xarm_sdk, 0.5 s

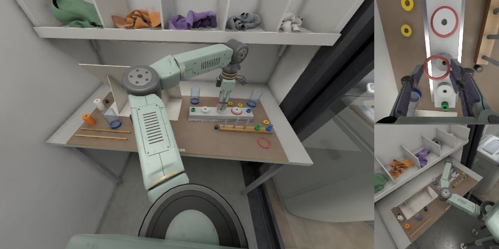R 769 -130 889, 5 0 -100, -100 0 -5, 56. Base. Head 5 49. Camera 234 6 1305, 66 5 -75, 8 -100 0
arm.set_servo_cartesian([769.0, -129.7, 889.3, -177.0, -0.1, -90.0])
arm.set_gripper_position(397)
base.move(0.0, 0.0, 0.0)
head.move(4.7, 48.8)

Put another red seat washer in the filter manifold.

arm.set_servo_cartesian([752.1, -135.5, 880.6, -180.0, -0.3, -90.0])
arm.set_gripper_position(359)
base.move(0.2, 0.2, 0.0)
